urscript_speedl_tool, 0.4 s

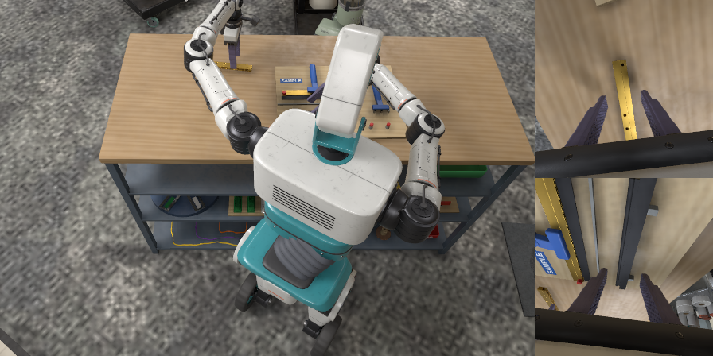R 176 1146 1027, -58 81 -2, 3 0 -100, 58. L -108 1163 1282, 0 100 0, -13 0 -99, 60. Base. Camera 1206, 1 84 54, 100 -2 0

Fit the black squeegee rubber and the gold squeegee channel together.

speedl(in_tool([0.009, -0.001, 0.013, 0.00, 0.00, 0.00]), a=5) # right
rq_move(139) # right
speedl(in_tool([0.000, 0.000, 0.002, 0.00, 0.00, -0.01]), a=5) # left
rq_move(136) # left
set_base([0.000, 0.000, 0.000])
